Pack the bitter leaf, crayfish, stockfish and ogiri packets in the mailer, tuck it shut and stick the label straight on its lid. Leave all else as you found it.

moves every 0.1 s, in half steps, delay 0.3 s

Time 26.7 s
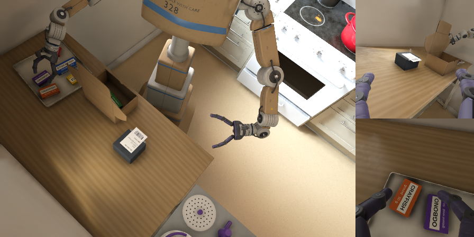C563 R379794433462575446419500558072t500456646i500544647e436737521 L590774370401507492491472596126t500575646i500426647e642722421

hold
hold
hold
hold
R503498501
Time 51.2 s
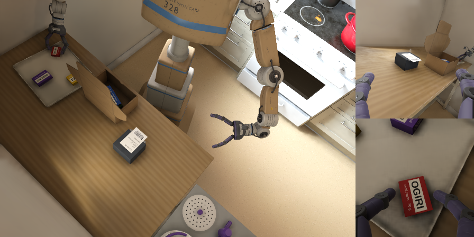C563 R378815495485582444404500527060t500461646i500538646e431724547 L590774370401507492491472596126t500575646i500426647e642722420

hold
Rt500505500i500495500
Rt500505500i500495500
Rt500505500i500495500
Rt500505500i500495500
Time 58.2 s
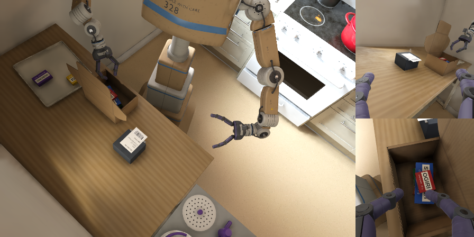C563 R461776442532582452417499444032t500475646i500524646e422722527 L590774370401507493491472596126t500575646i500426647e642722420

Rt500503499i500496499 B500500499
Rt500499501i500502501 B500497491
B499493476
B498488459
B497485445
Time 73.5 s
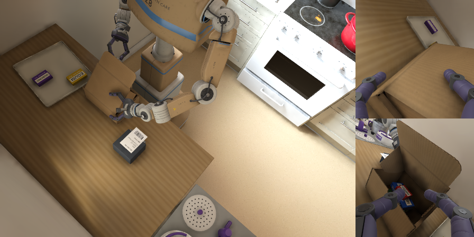C563 R469769462499516401416447492030t500477646i500523647e457736582 L467787400425555536494440579093t500555646i500446647e567729395

R532462472496472527500e457506471
R534462464497474528500e462512460 Lt500501500
R534460457497474528500e466518451
R532460453497472528500e466520443 Lt500501501
R533460452497472528500e466522436
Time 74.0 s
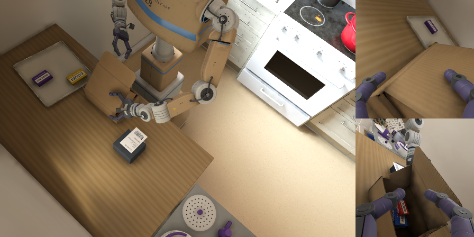C563 R476761457519516403435428476030t500477646i500523647e447736577 L466787400425555536494440580093t500555645i500446647e567729395

R532460451497472528500
R533460452496472527500
R532460453497474525500
R520474473499484517500
R508488490 Lt500499500
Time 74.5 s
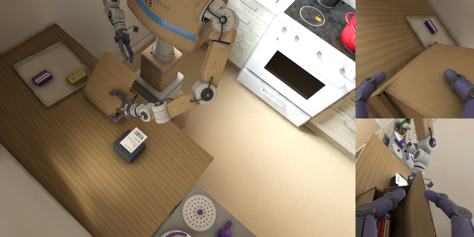C563 R485751444537520409461414466030t500477646i500523647e438741561 L467787400425555536494440579093t500556646i500446647e567729395

R502498503500498500500
hold
hold
R497506469498498501500t500504500i500495500
R495516441497496502500
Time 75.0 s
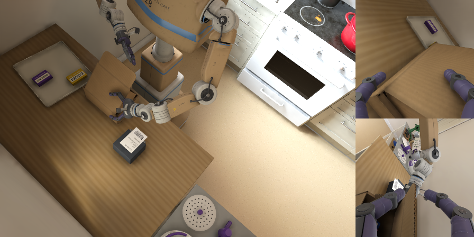C563 R487748440542522412470412464030t500477646i500523647e435742553 L467787400425555536494440579093t500555646i500446647e567729395

R497528433495496503500t500504500i500495500
R502534451493498507500t500504500i500495500 Li500501500
R504524476486500511500t500504500i500495500 L504498502500498500500t500496500i500507500
R502510496481502515500t500504500i500495500 L505496504502496499500t500491500i500513500
R502504506478502517500t500504500i500495500 L505496504503496498500t500499500i500499500
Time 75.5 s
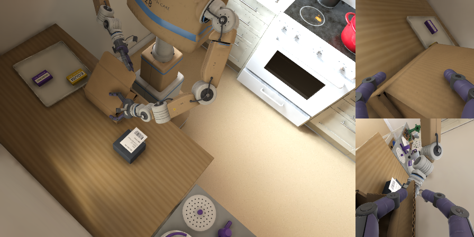C563 R486754428543520412474410466019t500482646i500517647e437745543 L466788400425555536494440579093t500555646i500446647e567729395

R503500505478500517500t500504500i500495500 L507496503i500495500
R502502503479500519500t500504500i500495500 L506498501502496499500t500504500e500506507
R502502503479500519500t500504501i500499500 L507496503502496499500t500503500e501510509
R503502505476500518500t500504500 L505496504503496498500
R506504506476500518500t500505500i500501499 L505496504
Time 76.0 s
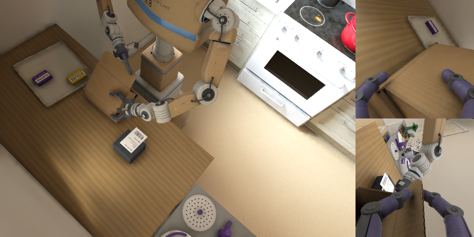C563 R487756428541510409487402483007t500488646i500511647e441746545 L468787400424555535491438578089t500553646i500448647e569730396

R509514511474500519500t500504498i500490496 L504496502502498499500
R515524519472500523500t500512494i500476489
R516530521469500525500t500518489i500465480 Lt500499500
R510530515469500525500t500520488i500464478
R507530510470500524500
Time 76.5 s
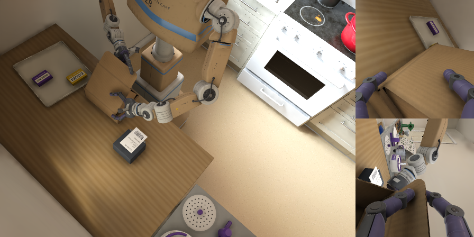C563 R489758430540497409504400505003t500492646i500511647e444747547 L468787400424556534488437576091t500555646i500447647e570731397

R502530506470502524500
R502532506472500523500i500466479
R499532503475500521500
R497534499481500515500
R494532494489502509500 Li500501500
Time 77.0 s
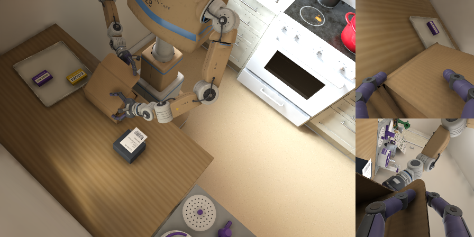C563 R491766432543482411524408531000t500494644i500510646e447749543 L468787400424555534488437577091t500554646i500446647e569731397

R492530491
R492530491504502500500t500513494i500473486 Li500502500
R490528488513500491500t500504498i500491496 Li500503500
R489524486522500483500t500499500i500502501
R491516487528502477500t500496500i500504501 L503500505498502501500
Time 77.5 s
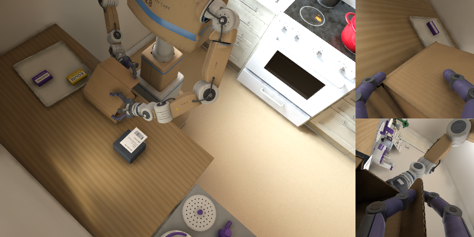C563 R490774432544477413530413538000t500495644i500509646e450750537 L468787400424555534489437577092t500554646i500445646e569731397

R493510490531504475500t500494500i500505500 L503500505496502500500i500504501
R496510493533506474500t500482502i500513499
R495512496533506474500t500484502i500512498 L503498505
R496514498533506474500t500487501i500510498
R496512498534508476500 Li500504500
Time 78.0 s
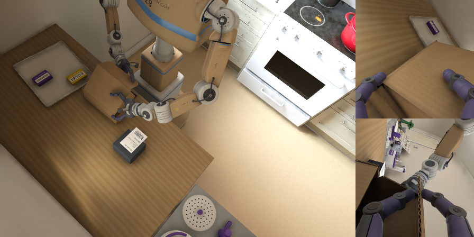C563 R488779429539489409514402518018t500487644i500521648e452750539 L468787400424556534490439578091t500554646i500446647e570731397

R497512499534508476500t500497500i500498498
R497510499532508477500i500494499 Li500504500
R496510498534508476500i500491499e500500507
R495508496536508474500i500489500e498500504
R494508494536510474500i500487500e498500501
